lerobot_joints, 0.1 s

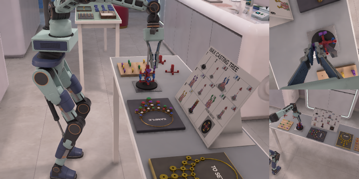R joints 59 64 66 74 -74 74 88, 592 -340 121, 8 -27 -96, -98 -20 -2, 7. Torso joints 387. Base. Camera 516 -1766 658, -1 90 -43, 100 3 3
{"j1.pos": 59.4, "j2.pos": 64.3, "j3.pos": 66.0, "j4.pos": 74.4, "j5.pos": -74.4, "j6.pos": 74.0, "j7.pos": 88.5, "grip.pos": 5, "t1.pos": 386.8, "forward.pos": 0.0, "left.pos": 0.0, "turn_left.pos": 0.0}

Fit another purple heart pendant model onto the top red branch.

{"j1.pos": 59.4, "j2.pos": 64.3, "j3.pos": 66.0, "j4.pos": 74.4, "j5.pos": -74.4, "j6.pos": 74.0, "j7.pos": 88.5, "grip.pos": 11, "t1.pos": 386.8, "forward.pos": 0.0, "left.pos": 0.2, "turn_left.pos": 0.0}
